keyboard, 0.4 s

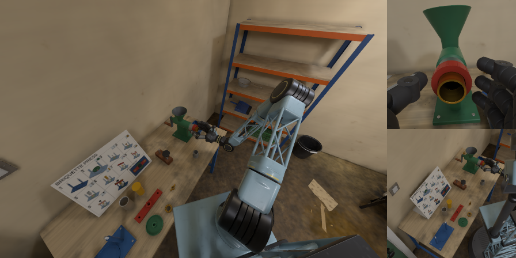R 20 724 696, -85 0 53, 53 14 84, 73, tips 0 -49 176, 30 45 178, 0 47 178, -30 46 178. Camera 1694, 0 72 69, 100 0 0

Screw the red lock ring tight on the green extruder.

> i30 l20 x1
